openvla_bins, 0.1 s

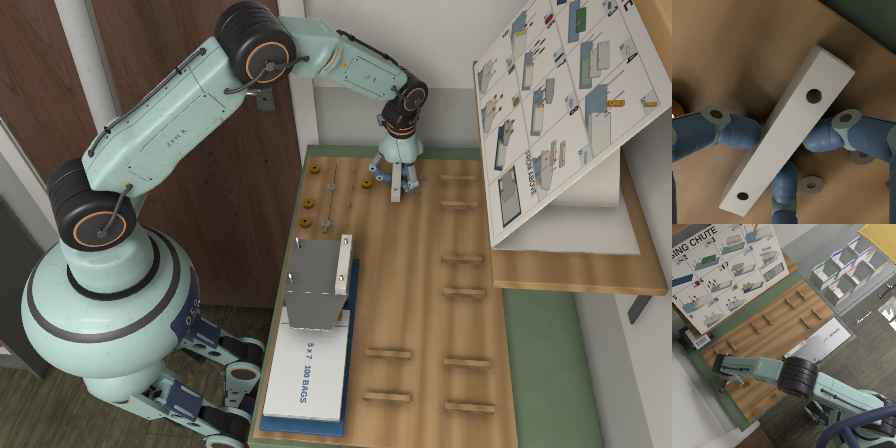R 146 -99 1281, 6 65 76, 99 4 -11, 27, tips 0 -25 133, 18 11 132, -17 10 133. Base. Camera 932, -6 -65 -76

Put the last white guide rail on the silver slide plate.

128 128 128 128 128 128 42 128 130 127 125 126 127 126 129 127 128 128 128
